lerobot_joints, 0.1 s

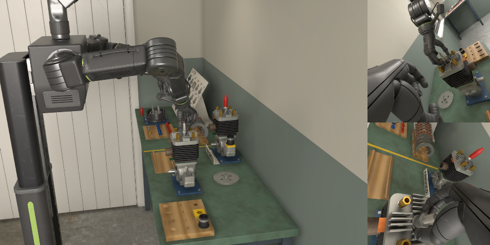R joints 103 21 -125 104 75 -32 37, 480 3 244, -8 -11 -99, 58 81 -14, 29, tips 13 18 105, 20 60 105, 5 60 106, -8 34 55, -18 33 49. L joints 76 80 -90 114 129 -38 -61, 447 228 314, 12 -29 -95, -35 88 -31, 18, tips 14 -18 90, 14 -60 91, 5 -36 62, -8 -34 55, -18 -32 50. Torso joints 856. Base. Camera 230 -1392 776, 17 93 -34, 98 -18 -2
{"right_j1.pos": 102.9, "right_j2.pos": 21.3, "right_j3.pos": -125.3, "right_j4.pos": 103.6, "right_j5.pos": 75.4, "right_j6.pos": -32.3, "right_j7.pos": 37.3, "right_grip.pos": 36, "right_thumb_x.pos": 12.8, "right_thumb_y.pos": 18.3, "right_thumb_z.pos": 104.7, "right_index_x.pos": 19.9, "right_index_y.pos": 60.1, "right_index_z.pos": 105.2, "right_middle_x.pos": 4.9, "right_middle_y.pos": 60.1, "right_middle_z.pos": 105.7, "right_ring_x.pos": -8.3, "right_ring_y.pos": 33.7, "right_ring_z.pos": 54.6, "right_little_x.pos": -18.0, "right_little_y.pos": 32.7, "right_little_z.pos": 48.9, "left_j1.pos": 75.8, "left_j2.pos": 79.6, "left_j3.pos": -89.9, "left_j4.pos": 113.8, "left_j5.pos": 128.5, "left_j6.pos": -37.9, "left_j7.pos": -60.6, "left_grip.pos": 22, "left_thumb_x.pos": 13.8, "left_thumb_y.pos": -17.9, "left_thumb_z.pos": 90.3, "left_index_x.pos": 14.0, "left_index_y.pos": -60.4, "left_index_z.pos": 91.5, "left_middle_x.pos": 5.2, "left_middle_y.pos": -36.5, "left_middle_z.pos": 62.1, "left_ring_x.pos": -8.4, "left_ring_y.pos": -34.1, "left_ring_z.pos": 55.3, "left_little_x.pos": -18.2, "left_little_y.pos": -32.5, "left_little_z.pos": 49.8, "t1.pos": 856.0, "forward.pos": 0.0, "left.pos": 0.0, "turn_left.pos": 0.0}

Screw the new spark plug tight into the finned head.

{"right_j1.pos": 94.6, "right_j2.pos": 24.7, "right_j3.pos": -114.8, "right_j4.pos": 95.2, "right_j5.pos": 103.6, "right_j6.pos": -37.9, "right_j7.pos": -20.5, "right_grip.pos": 36, "right_thumb_x.pos": 13.4, "right_thumb_y.pos": 17.7, "right_thumb_z.pos": 104.4, "right_index_x.pos": 20.6, "right_index_y.pos": 59.8, "right_index_z.pos": 105.1, "right_middle_x.pos": 4.9, "right_middle_y.pos": 60.2, "right_middle_z.pos": 105.7, "right_ring_x.pos": -8.3, "right_ring_y.pos": 33.7, "right_ring_z.pos": 55.2, "right_little_x.pos": -17.8, "right_little_y.pos": 32.7, "right_little_z.pos": 49.4, "left_j1.pos": 76.0, "left_j2.pos": 79.7, "left_j3.pos": -89.9, "left_j4.pos": 113.9, "left_j5.pos": 128.4, "left_j6.pos": -38.0, "left_j7.pos": -60.4, "left_grip.pos": 23, "left_thumb_x.pos": 13.8, "left_thumb_y.pos": -17.8, "left_thumb_z.pos": 90.3, "left_index_x.pos": 14.1, "left_index_y.pos": -60.1, "left_index_z.pos": 91.4, "left_middle_x.pos": 5.2, "left_middle_y.pos": -36.5, "left_middle_z.pos": 61.7, "left_ring_x.pos": -8.4, "left_ring_y.pos": -34.2, "left_ring_z.pos": 55.3, "left_little_x.pos": -17.4, "left_little_y.pos": -32.7, "left_little_z.pos": 50.1, "t1.pos": 854.7, "forward.pos": 0.1, "left.pos": 0.0, "turn_left.pos": 0.0}
